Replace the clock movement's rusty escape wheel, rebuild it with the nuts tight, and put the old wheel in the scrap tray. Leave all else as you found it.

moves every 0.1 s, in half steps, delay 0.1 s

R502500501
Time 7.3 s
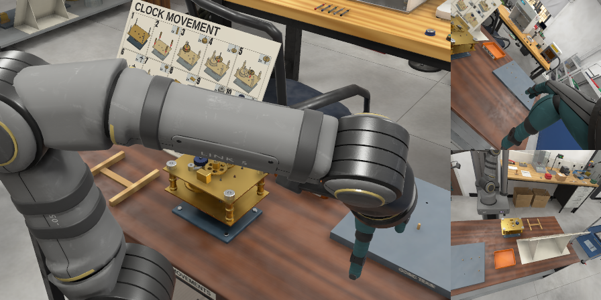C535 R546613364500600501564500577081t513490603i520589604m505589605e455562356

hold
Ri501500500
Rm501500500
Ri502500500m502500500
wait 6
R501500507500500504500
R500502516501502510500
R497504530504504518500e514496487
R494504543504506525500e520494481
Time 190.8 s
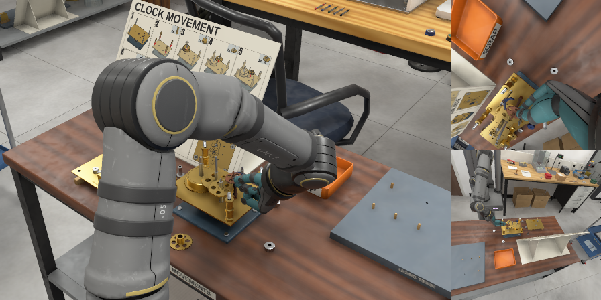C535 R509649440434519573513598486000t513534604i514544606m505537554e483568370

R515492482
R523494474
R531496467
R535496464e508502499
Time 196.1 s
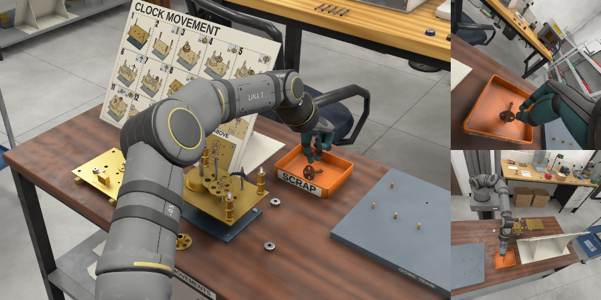C535 R548659474497600500589503545000t512530605i513547606m505537554e483597396

R576490415493594544500t501499500i500504499m500500505
R580494407494600548500
R580494403503602547500m500499503
R578496402512602544500t500499500m500500502
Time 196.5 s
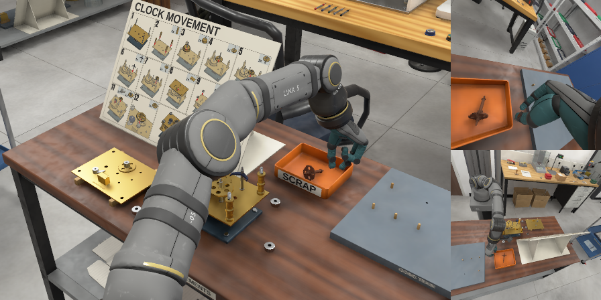C535 R559657461474597504597526497003t513528605i513550606m505537560e497602396

R575496400520602542500
R573496401525600540500m500500501e555482461
R573498401531600536500e538470463
R571500402533600531500
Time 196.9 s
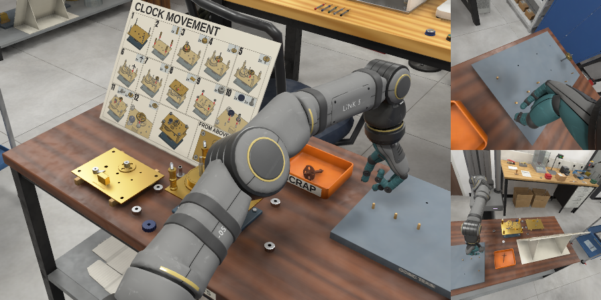C535 R572656446461586533570551449004t513528605i513552606m505537562e511603390

R569502400539600523500
R565506402543600518500
R563510402546600513500
R562510405547602508500
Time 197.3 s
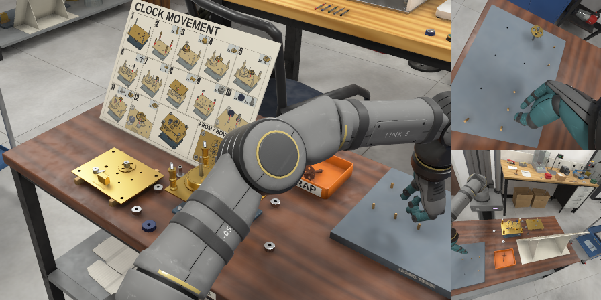C535 R584656431480569570524572435004t513528605i513552606m505537563e513594383

R563510407546600498500
R561510409543600489500e478454476
R561512413540600481500e475462481
R559512416539600477500e479470486
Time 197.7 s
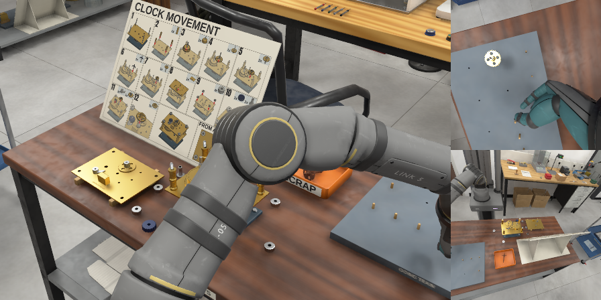C535 R598657414533543584487590458004t513528605i513552606m505537563e510583377

R553512424535592478500
R546510435530578482500
R530506457519552488500
hold
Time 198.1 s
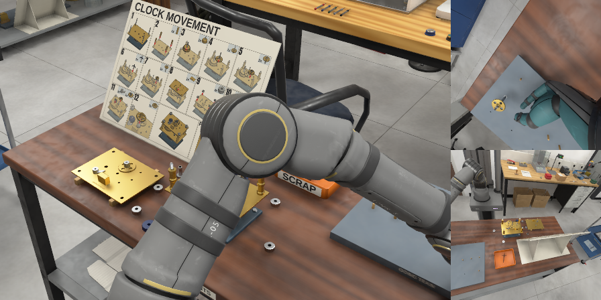C535 R608658402573523565484597484004t513528605i513552606m505537563e509581375

hold
hold
hold
hold
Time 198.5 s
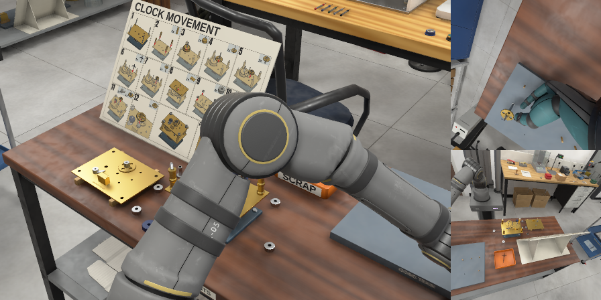C535 R610658399580519557485598489004t513528605i513552606m505537563e509580374

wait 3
R500500500
hold
hold
R512508511
R521518521
R529520526
R526516523
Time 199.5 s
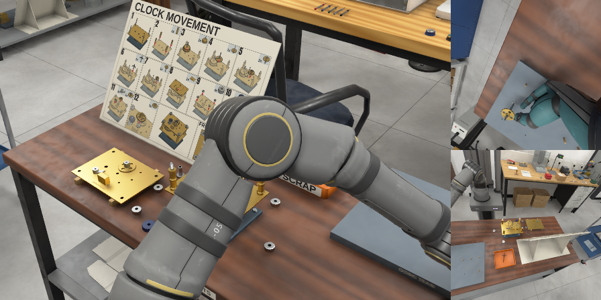C535 R612660401580519557485598489004t513528605i513552606m505537563e510582375

R523508518
R519504515
R519502513
R519502513
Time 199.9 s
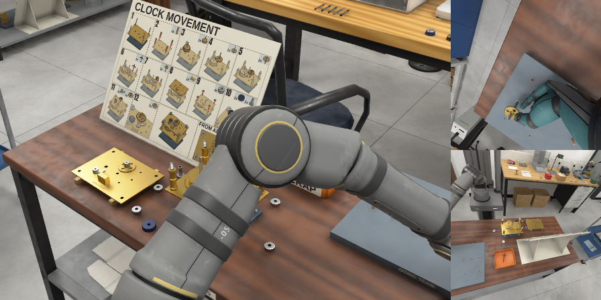C535 R616661404580519557485598489004t513528605i513552606m505537563e513586377

R513500508
hold
hold
hold
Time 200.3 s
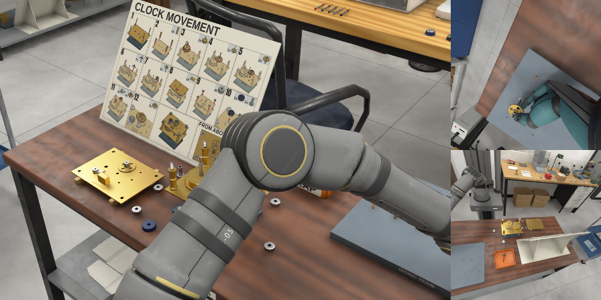C535 R618662405580519557485598489004t513528605i513552606m505537563e514588378

Rt500503500i500496500
Rt500505500i500494500
Rt500505500i501494500
Rt500505500i501493500
Rt500505500
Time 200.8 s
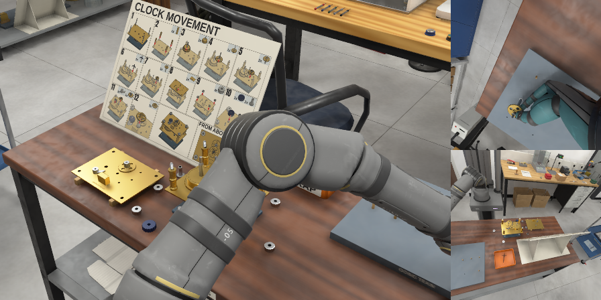C535 R618662405580519557485598489000t513532605i514546606m505537563e514588378

Rt500503499
Rt500506497i501493497m500500498
Rt501510495i502491496m500500497
hold
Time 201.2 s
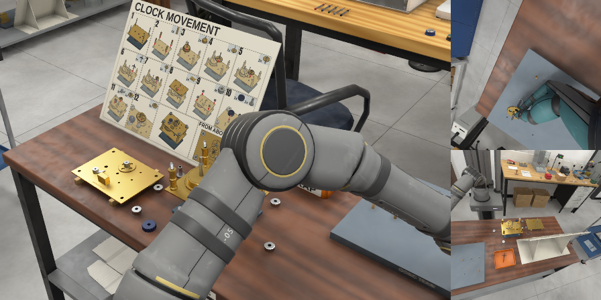C535 R618662405580519557485598489000t513533605i514543605m505537562e514588378

Rt501511496i501494497m500500497
Rt501510497
Rm500500497
hold
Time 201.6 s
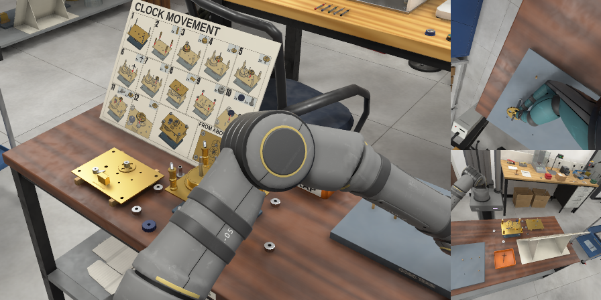C535 R618662405580519557485598489000t513532605i514542605m505537557e514588378

R501498497
Ri501495498m500500498
hold
hold
R500492500m500500498
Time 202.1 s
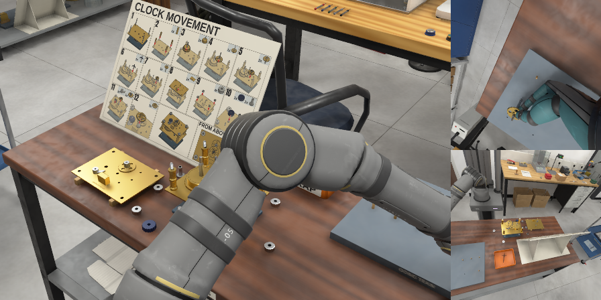C535 R618661405580519557485598489000t513532605i515542605m505537555e514588378

R500486500
R500478500
R499472498
R499464498t502511496m500501499
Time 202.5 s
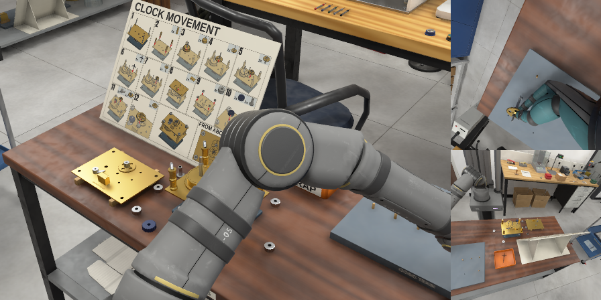C535 R618660405580519557485598489000t513532605i515542605m505537554e514588378

R500458500
R500466500
hold
hold
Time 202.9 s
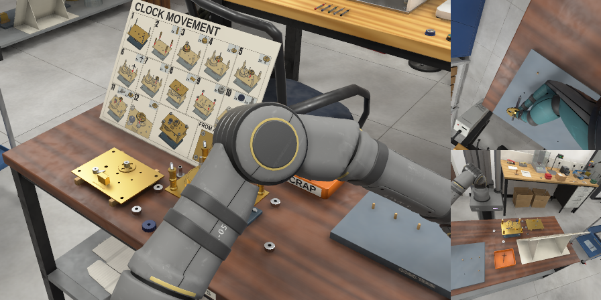C535 R618653405580519557485598489000t513532604i515542605m505538553e512585377

hold
hold
R472498505501486502500
R440496511503468501500e479468481
R405492518503450503500e471452467
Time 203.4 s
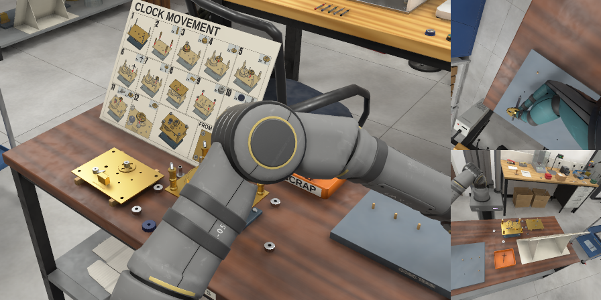C535 R615653406578519560485598489000t513532604i515542605m505538553e510582375

R383492523505440503500e467450462
R374492526506434504500t503511496
R370492527506430504500
R369492529506430504500
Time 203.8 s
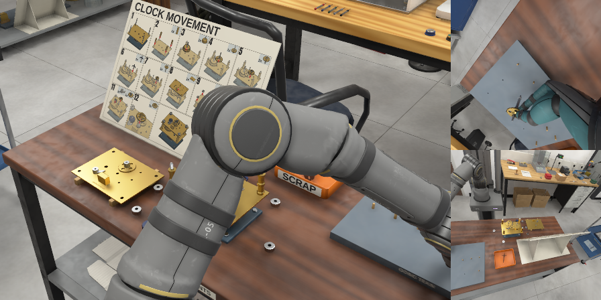C535 R598652409557518580487598487000t513532604i515542605m505538553e506576371

R369492529506430504500
R369492529506430506500
R369492529504428507500
R369492531504428507500
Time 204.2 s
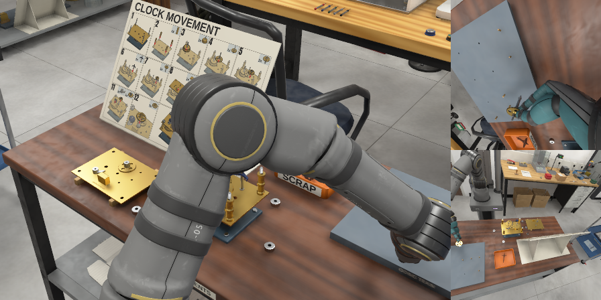C535 R572650416516516597491598485000t513532604i515542605m505538553e501570364

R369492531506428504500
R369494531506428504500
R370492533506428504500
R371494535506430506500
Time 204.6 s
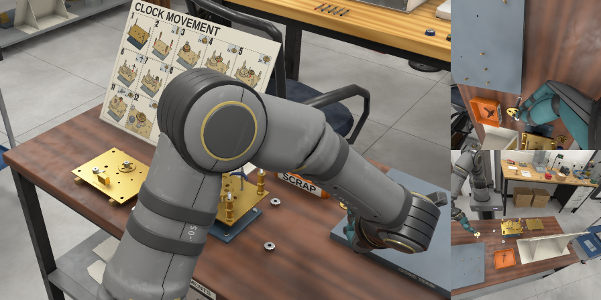C535 R551649420480514597494599485000t513532604i515542605m505538553e499568363

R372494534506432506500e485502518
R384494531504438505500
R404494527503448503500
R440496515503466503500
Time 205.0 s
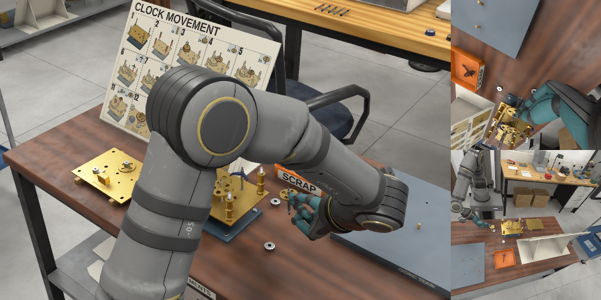C535 R529648426444510582497599486000t513533604i515542605m505538553e496568365

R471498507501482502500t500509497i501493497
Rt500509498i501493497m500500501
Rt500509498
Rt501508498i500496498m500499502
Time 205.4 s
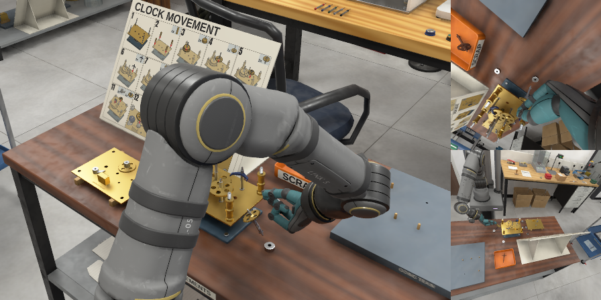C535 R520647428432508573498599487000t513534604i515540605m505538553e496569366

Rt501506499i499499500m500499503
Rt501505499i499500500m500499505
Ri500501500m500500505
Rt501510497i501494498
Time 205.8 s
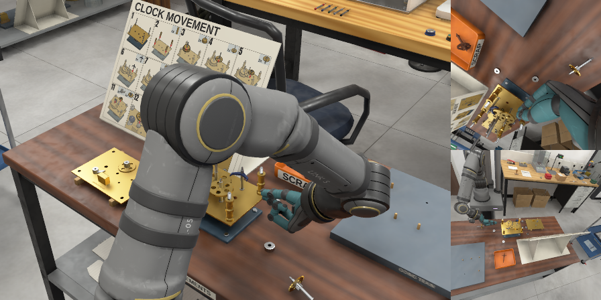C535 R520647428432509573498599487000t512534605i514542605m505537557e496569366

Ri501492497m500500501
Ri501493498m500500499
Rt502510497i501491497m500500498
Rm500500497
